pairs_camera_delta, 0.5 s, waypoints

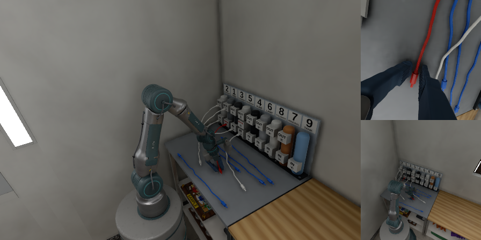R 239 279 1214, 42 78 46, 90 -42 -11, 21. Base. Camera 867, -13 -87 -48

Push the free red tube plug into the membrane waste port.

position x=+0 y=+1 z=+1 rotation rx=-0.3 ry=+0.0 rz=-0.4 grip=-5 | base forward=+0 left=+0 turn_left=+0.0
